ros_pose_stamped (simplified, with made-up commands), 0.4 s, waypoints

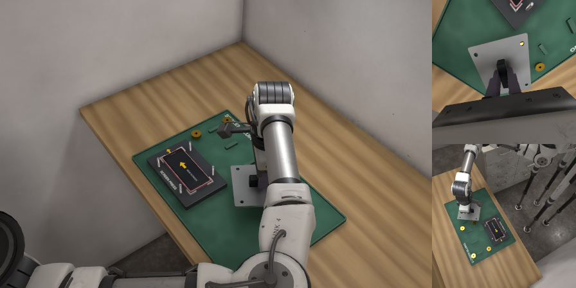R 735 145 85, 0 0 -100, 36 93 0, 16. Base. Camera 399 -345 819, 29 62 -73, 91 -41 1
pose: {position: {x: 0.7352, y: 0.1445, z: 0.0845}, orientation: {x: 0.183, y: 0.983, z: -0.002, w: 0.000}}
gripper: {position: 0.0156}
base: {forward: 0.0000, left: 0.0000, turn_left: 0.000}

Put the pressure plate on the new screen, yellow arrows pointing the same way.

pose: {position: {x: 0.6653, y: 0.2240, z: 0.0860}, orientation: {x: 0.450, y: 0.893, z: 0.000, w: -0.001}}
gripper: {position: 0.0081}
base: {forward: -0.0001, left: -0.0001, turn_left: 0.000}
